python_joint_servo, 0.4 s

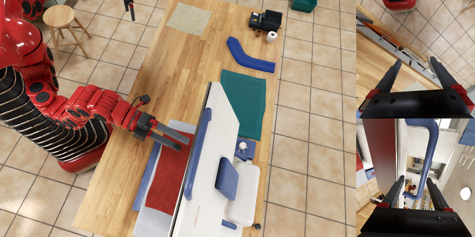R joints 103 32 -22 16 7 -28 86, 430 -814 1444, 59 -76 -26, 23 -16 96, 60. L joints 52 35 -34 3 14 -36 19, 655 168 1058, 0 0 -100, 0 100 0, 80. Torso joints 724. Camera 292 -1001 2096, 24 36 -90, 87 -49 3
right.servo_j([1.790, 0.551, -0.390, 0.280, 0.116, -0.480, 1.504])
right.gripper.move(0.060)
left.servo_j([0.908, 0.607, -0.586, 0.059, 0.246, -0.632, 0.332])
left.gripper.move(0.080)
torso.move(0.724)

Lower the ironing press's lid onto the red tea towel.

right.servo_j([1.570, 0.610, -0.242, 0.177, 0.228, -0.389, 1.521])
left.servo_j([0.905, 0.608, -0.584, 0.060, 0.246, -0.634, 0.332])
torso.move(0.722)
